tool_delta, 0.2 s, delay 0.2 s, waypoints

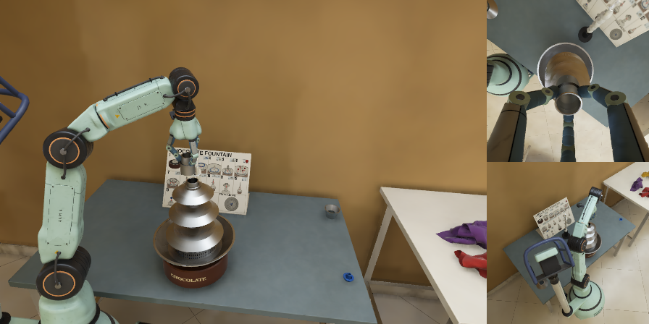R -166 450 868, -3 99 13, 100 2 9, 34, tips 0 -24 146, 21 13 145, -23 14 147. Base. Camera 913, 2 47 88, 100 -4 0

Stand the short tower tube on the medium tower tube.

R485518514500499500485t499524488i473483483m534481476 B500500500
